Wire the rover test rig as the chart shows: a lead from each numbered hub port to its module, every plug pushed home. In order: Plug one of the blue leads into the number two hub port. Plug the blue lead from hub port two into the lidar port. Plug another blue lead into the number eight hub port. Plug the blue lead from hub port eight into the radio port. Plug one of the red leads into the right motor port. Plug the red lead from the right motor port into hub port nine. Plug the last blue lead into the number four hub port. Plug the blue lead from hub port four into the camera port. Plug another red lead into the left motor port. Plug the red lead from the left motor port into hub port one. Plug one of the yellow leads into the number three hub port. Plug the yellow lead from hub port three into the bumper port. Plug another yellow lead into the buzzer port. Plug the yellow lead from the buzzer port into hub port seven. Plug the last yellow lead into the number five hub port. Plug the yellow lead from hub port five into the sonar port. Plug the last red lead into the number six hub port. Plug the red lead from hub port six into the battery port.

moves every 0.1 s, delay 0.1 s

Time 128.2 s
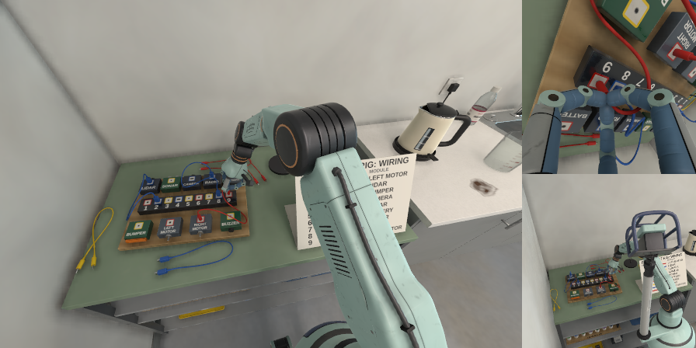C547 R467652372467594489407465486003t500488635i509500633m493501633e520549312

R500509500
R500510500i495500498m505499498
R500512500
R500513499
hold
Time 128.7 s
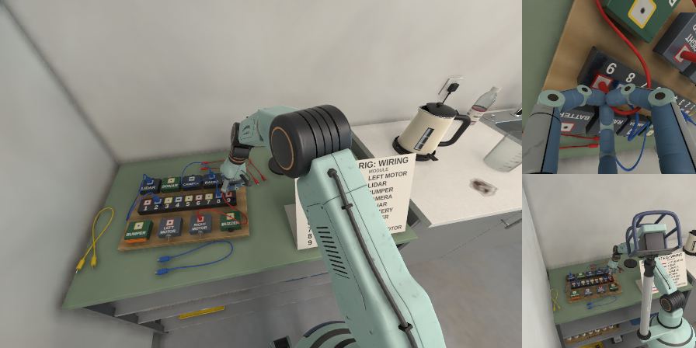C547 R467654372468594490407467486004t500487636i509500633m493501632e519549313

hold
R500504500t500498497i504506500m495506501
R500500500t500489498i512511499m486511500
R500499500t500489497i513513499m484512500
R500497499t500493499i512512499m489507500
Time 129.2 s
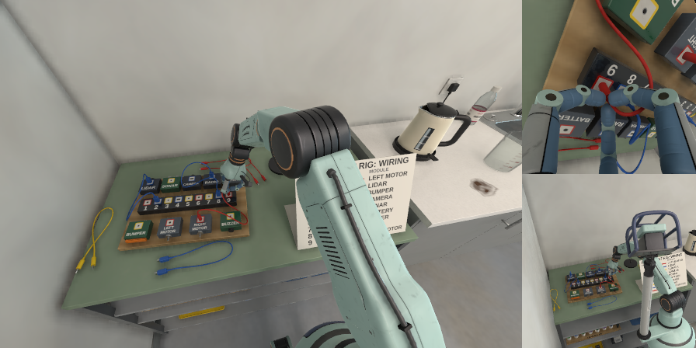C547 R467655372469594489406467487011t500485634i512504632m489506632e519549312

R500496499m497502500
R501495500t500501500i504505500m502499500
R502490501
R503482501i500500501
R507473501i498498501
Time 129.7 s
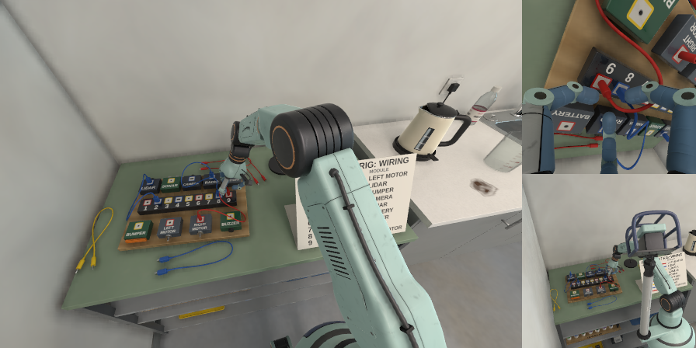C547 R468651372469594489406467486033t500478633i524516631m481511632e521547311

R511469501i496495501
R508479501i495495501
hold
R500500500
hold
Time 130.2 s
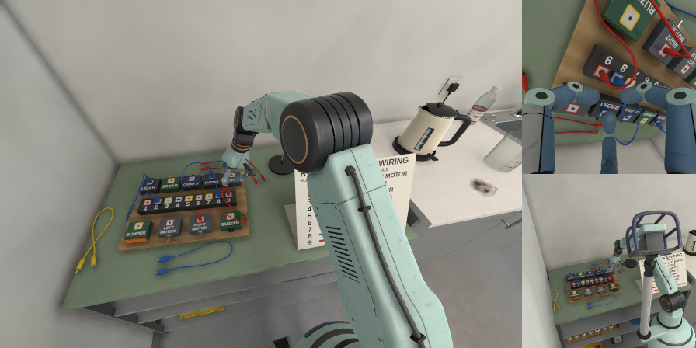C547 R471641372468594489406467486028t500478633i519511633m481511632e523542309

R503497501
R519484510t500501499i496498498m503498499
R533472515499503500500t500502500i498499500m502498501
R519481499493513499500t500502499i496497498m503498499
R495498479488524499500t500502501i500500501m501499501
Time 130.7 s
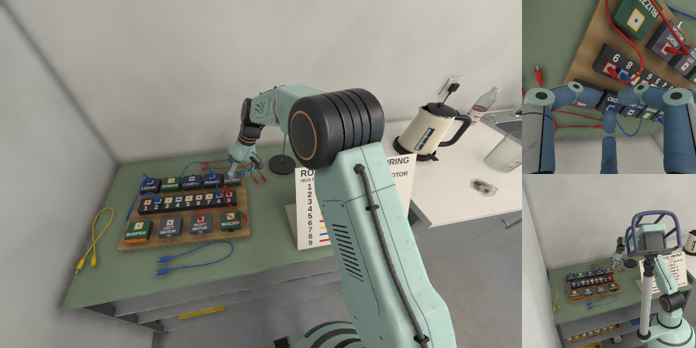C547 R478634376468594489406467488024t500479632i516510632m483510632e527540308

R482507469486528498500t500502499i496498498m504498498
R481507467486529497500t500499501i501501501m500500501
R482507467486530498500t500500501
R482507467486529498500t500500501m498501501
R482508467485529498500
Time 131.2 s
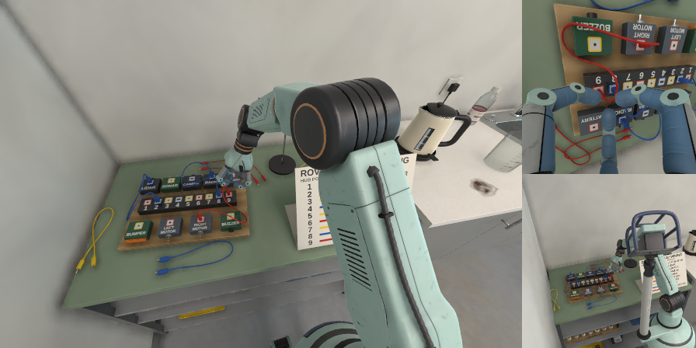C547 R472635361464592484414474543021t500481633i515509632m485509632e526535303

R481508468485529498500
R481508468485529497500
R481507468486528497500
R481508468486529497500
R481509469485529497500
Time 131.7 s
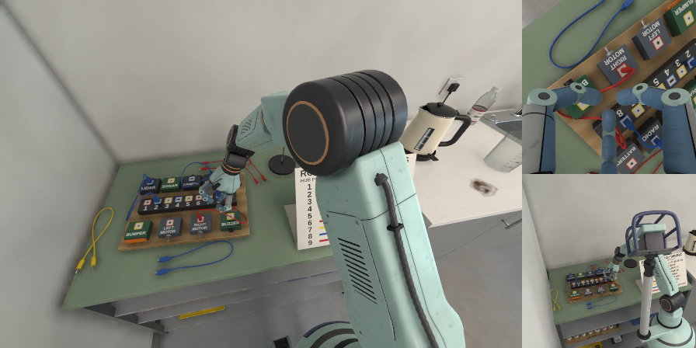C547 R460640341458588480456500590022t500481633i516510633m484509633e522530295

R480510470485529497500
R480511471485529496500
R480512473485529496500
R480514473485529496500
R480514475486528496500
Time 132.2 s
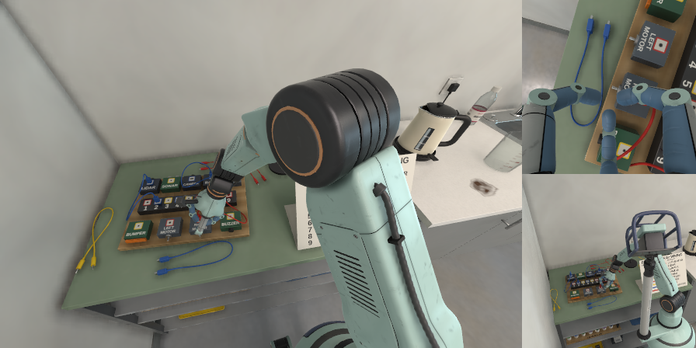C547 R449646325453586480511528595022t500481633i516510633m484509633e516529291

R480514477486528496500
R480514477486528496500
R480515477486529496500
R481515479486529496500
R481514480485528496500
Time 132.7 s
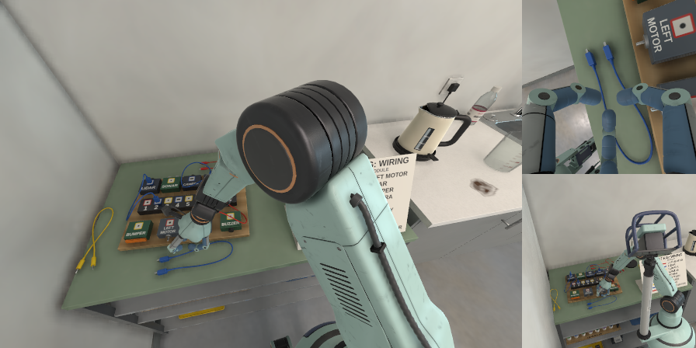C547 R439654313450585483556547568022t500481633i516510633m483509633e510531289

R482514480485528496500
R484513482487526496500
R490508488492516497500
R497502496498505499500
hold
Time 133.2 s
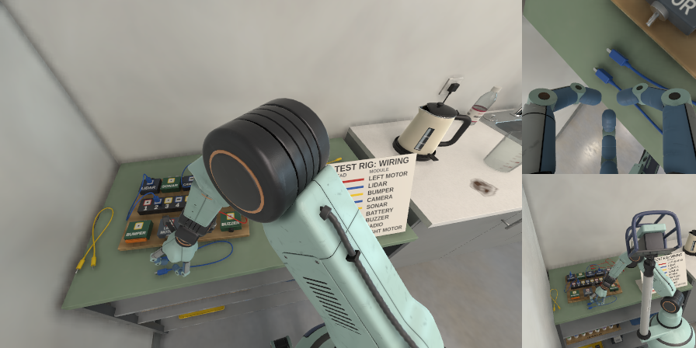C547 R430661303450585486582552522022t500481633i516510633m483509633e502535286

hold
R493509499500500499500
R487518497501499497500
R485521496501499496500
R486520497501500496500
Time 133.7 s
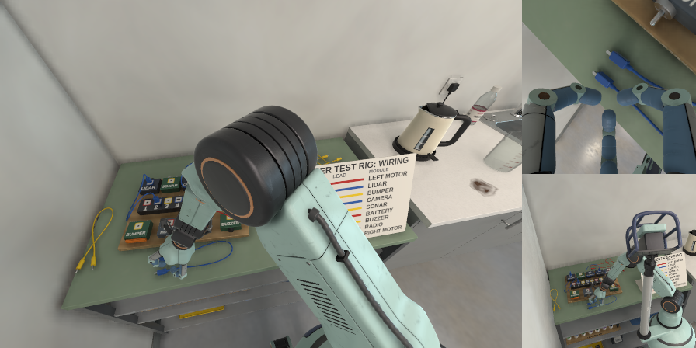C547 R427665302451586486583550523022t500481633i516510633m483509633e499538286

R490517498501500498500
R495514499
R498510500
R500507500
hold
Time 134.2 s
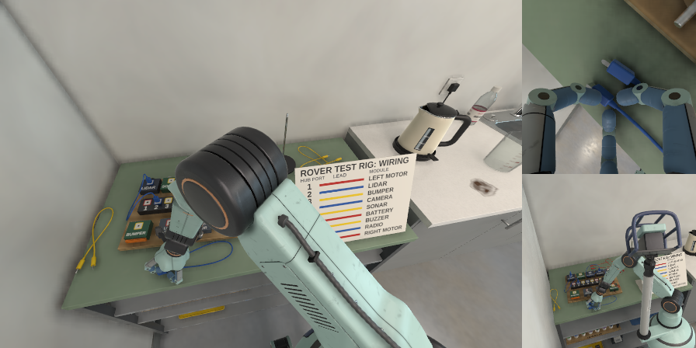C547 R423673301454588487585547524022t500481632i516510633m483509633e492544287

R500505500t500500501
hold
hold
Rt500501502
Rt500504501i496498500m504498500
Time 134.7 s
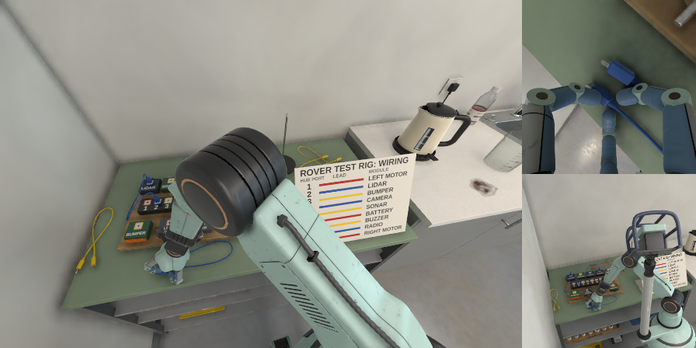C547 R423673302454588487585548524023t500480632i516509633m483509633e492544287

R500506500
Ri496498500m504498500
R500505500i495498500m504497500
Ri496498500m504497500
Rt500498501i496498500m504497500
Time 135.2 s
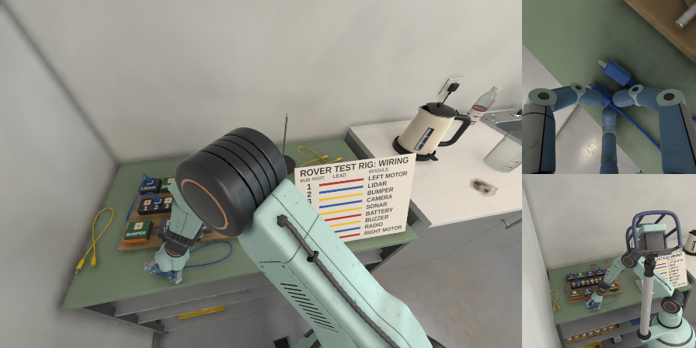C547 R423673302454588487584548524015t500482632i512507633m488507633e492544287

Rt500498501i495497500m501500500
hold
Rt500502500i497499498m504499497
R500504499t500506499i494497495m508496495
R500502499t500509497i490495491m512494491
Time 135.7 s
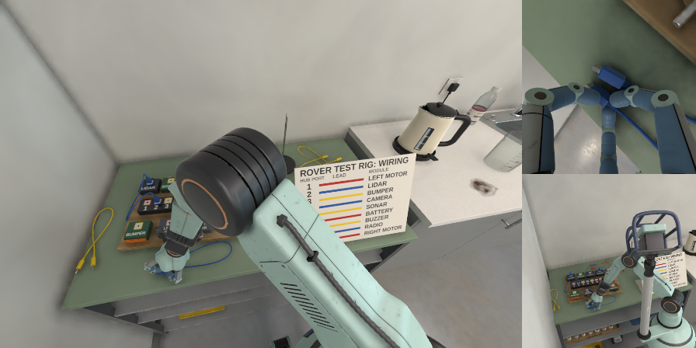C547 R423673302454588487585548524013t500480631i509505633m489506633e492545287

R500498499i489494491m513493491
R500494499
R500489500t500504499i489495492m512494492
R500480500
R500470500t500503500i488496492
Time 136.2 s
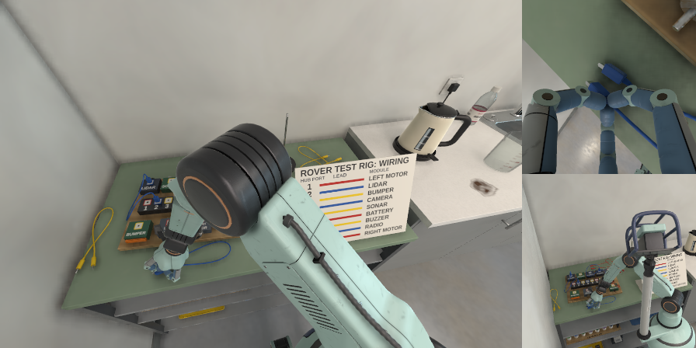C547 R423669301454588487585547524004t500488628i509502632m491502632e494542286

R501472500t500503500m512496492
R501486500
Rt500502500i487496492
Rt500502500m513496492
hold
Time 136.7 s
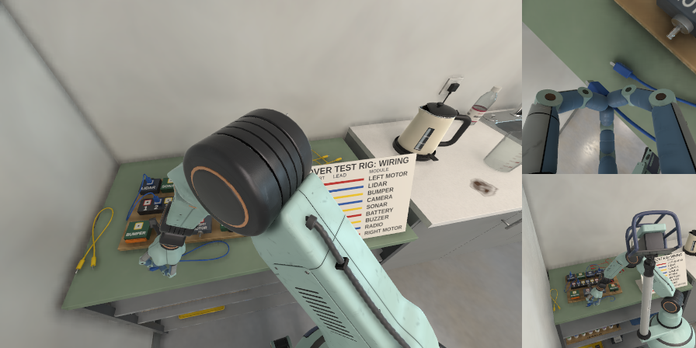C547 R423661301454588487585547524002t500490628i508501633m492502632e498536283

Rt500503499i486496490
Rt500500505i491498495m508497495
Rt500501504i491498494
Rt500501504
Rt500499505
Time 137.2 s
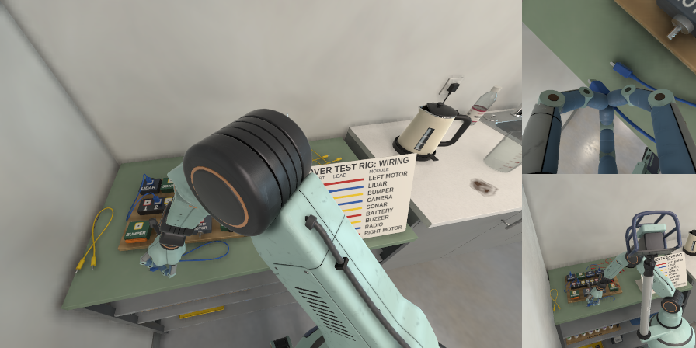C547 R423661301454588487585547524002t500491632i508501634m491501634e498536283

Rt500497506
Rt500493507i493497495m508497495
hold
Rt500496500
Rt500495500
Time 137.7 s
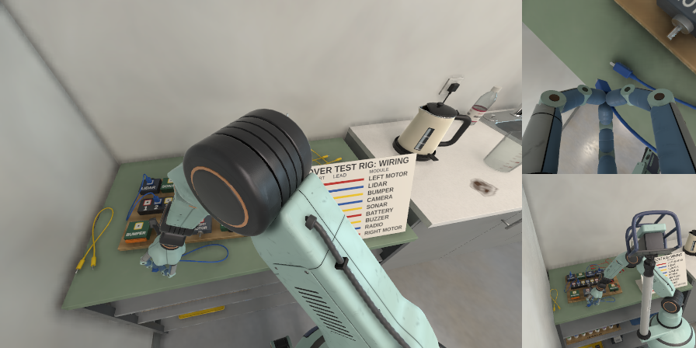C547 R423661301454588487585547524004t500486638i509500634m492500634e498536283

Rt500495500
Rt500497500
Rt500500499
Rt500504498m507500496
R503487501
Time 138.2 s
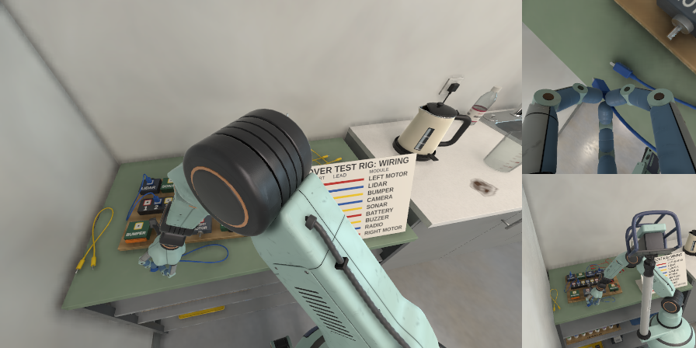C547 R423661301454588487585547524007t500483637i509500633m492500634e498536283

R510464504498500500500
R516447506497500499500t500507499
R519444506497501498500t500505499
R518444506498501497500t500501501
R517443506498501497500i493498495
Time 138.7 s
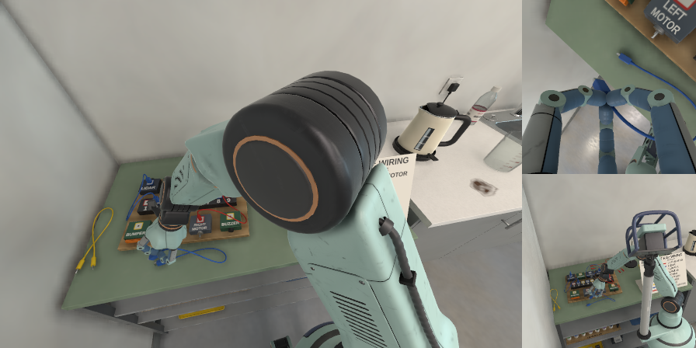C547 R431634304455588484586547521003t500488636i508500634m492500634e513522277

R517444505498501497500t500498500
R518444505499502496500t500497500
R518443505500502495500
R517444503500502495500t500500501
R513456503500502496500t500502500
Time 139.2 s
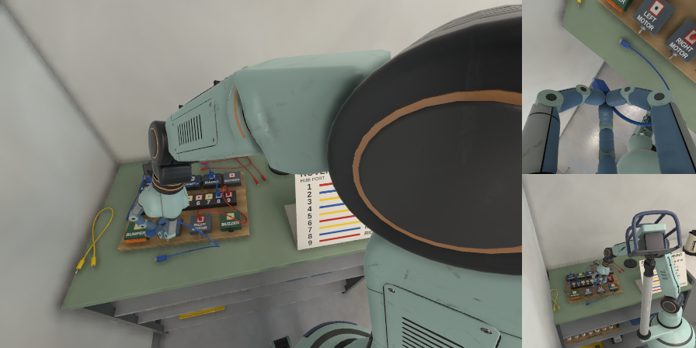C547 R439606306460590485589542518005t500486636i509500633m492500634e526514269

R507479502t500504499
Rt500504498i493498495
Rt500503498
Rt500501498
hold
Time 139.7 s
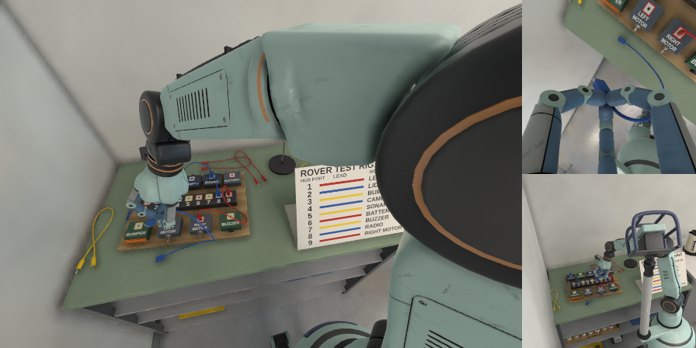C547 R442598307462591485590540517003t500488635i509500633m492500634e531512265

hold
Rt500499502 B500504500
B500510500
B500517500
B501523500
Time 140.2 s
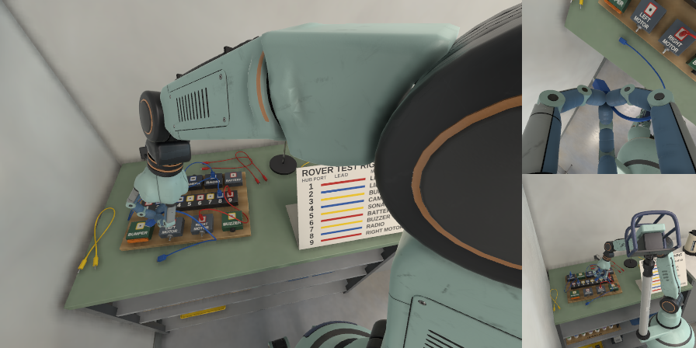C547 R442598307462591485590540517004t500487636i509500633m492500633e530512265

Rt500499499 B501528500
B500531500
B500533500
Rt500500501 B501533500
Rt500501501 B501532500
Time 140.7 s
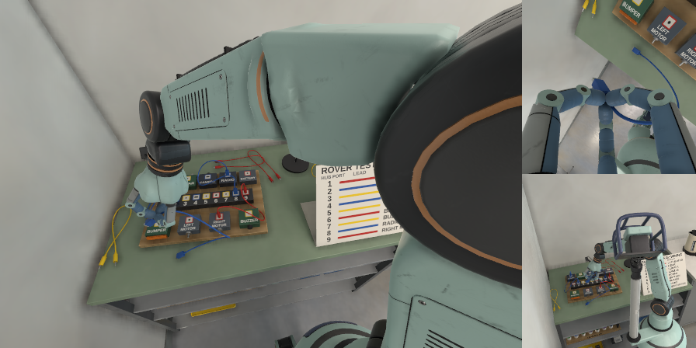C547 R442598307462591485590540517004t500486635i509500633m492500633e532512266

B500529500
Rt500501500 B500524500
Rt500501499 B500519500
R502499500 B500513501
B500506500
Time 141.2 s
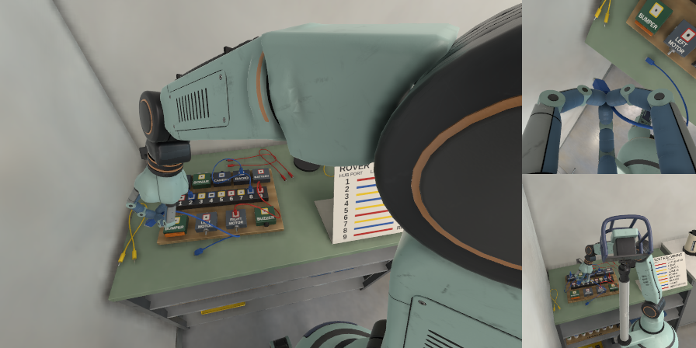C547 R442598307462591485590540517004t500487636i509500633m492500633e532512266

hold
hold
hold
hold
hold
